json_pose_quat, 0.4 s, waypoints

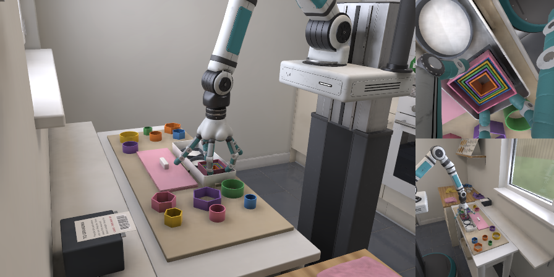R 494 57 58, 1 -1 -100, 1 100 -1, 78, tips 0 -47 146, 109 -36 132, 28 38 147, -28 38 146, -106 -35 135. Base. Camera 931 947 496, -40 -85 -34, -91 41 2
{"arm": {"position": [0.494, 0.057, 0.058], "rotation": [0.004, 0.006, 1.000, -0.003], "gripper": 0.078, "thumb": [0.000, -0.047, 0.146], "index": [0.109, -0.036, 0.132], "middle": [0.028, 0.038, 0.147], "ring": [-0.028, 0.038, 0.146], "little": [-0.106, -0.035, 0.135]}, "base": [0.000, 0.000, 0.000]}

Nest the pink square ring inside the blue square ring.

{"arm": {"gripper": 0.081, "thumb": [0.000, -0.048, 0.146], "index": [0.109, -0.035, 0.133], "middle": [0.029, 0.039, 0.147], "ring": [-0.029, 0.039, 0.147], "little": [-0.105, -0.035, 0.135]}}
